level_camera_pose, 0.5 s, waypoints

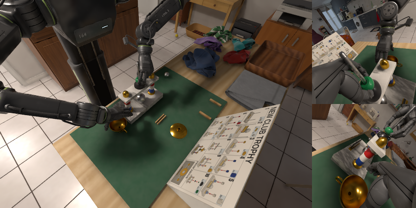R -156 566 335, 0 100 0, 67 0 75, 81, tips 13 -21 98, 18 99 98, 3 100 100, -11 100 96, -24 97 79. L -62 456 488, -26 96 -8, -31 0 95, 26, tips 12 -18 104, 20 -57 105, 6 -57 105, -8 -36 47, -18 -35 42. Base. Camera 657, 2 79 61, 100 -3 0
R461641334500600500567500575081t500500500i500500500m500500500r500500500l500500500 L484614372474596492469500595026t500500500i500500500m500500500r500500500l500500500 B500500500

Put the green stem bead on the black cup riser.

R460649333t500505503i500492504m500492504r500493504l500494505 L484614372474596492469500595028t500501500i500499500m500499500
